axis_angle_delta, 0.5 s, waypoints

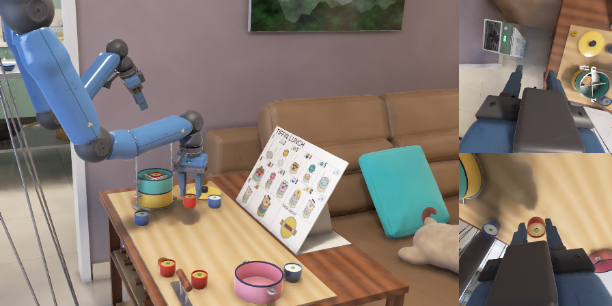R 519 -64 921, 1 0 -100, 81 -59 1, 40. L 484 381 1108, 41 16 -90, 2 -99 -17, 51. Base. Camera 3 -1484 1539, 39 87 -31, 91 -40 3

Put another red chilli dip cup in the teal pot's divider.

right position: -6.4 17.4 5.0; rotation: 0.40 0.92 0.00 0.3; gripper: 3.2
left position: 0.0 0.0 0.0
base: 0.0 0.0 0.0
